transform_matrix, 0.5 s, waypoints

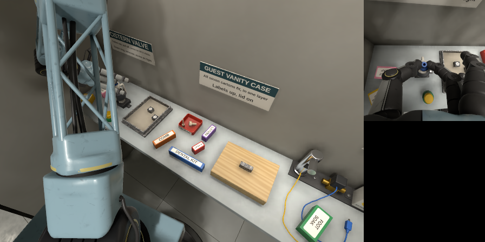R 616 469 174, 67 -21 -71, -25 -97 5, 7, tips 0 -17 175, 30 95 176, 0 13 177, -30 105 172. Camera 102 -169 745, 55 29 -78, 41 -91 -5
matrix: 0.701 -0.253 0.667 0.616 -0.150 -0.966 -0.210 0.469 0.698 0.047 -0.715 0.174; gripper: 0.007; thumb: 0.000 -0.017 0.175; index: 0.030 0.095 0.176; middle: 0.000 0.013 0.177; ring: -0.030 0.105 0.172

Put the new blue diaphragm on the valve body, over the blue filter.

matrix: 0.707 -0.253 0.661 0.614 -0.150 -0.966 -0.209 0.469 0.692 0.049 -0.721 0.163; gripper: 0.000; thumb: 0.000 0.002 0.166; index: 0.030 0.095 0.175; middle: 0.000 -0.015 0.163; ring: -0.030 0.108 0.170
